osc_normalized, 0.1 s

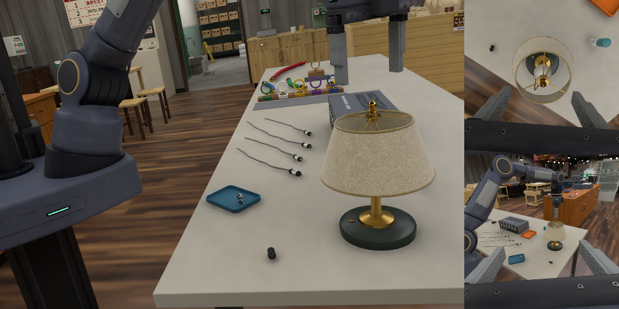R 366 -61 1186, 6 98 -17, 100 -6 5, 110. L 499 519 1036, 0 0 -100, 13 99 0, 90. Camera 916 58 1141, -84 43 -33, 49 86 -15

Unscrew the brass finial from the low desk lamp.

[0.000, 0.000, 0.000, 0.000, 0.000, 0.000, -1.00, 0.003, 0.002, -0.040, -0.001, 0.001, -0.089, 0.08]
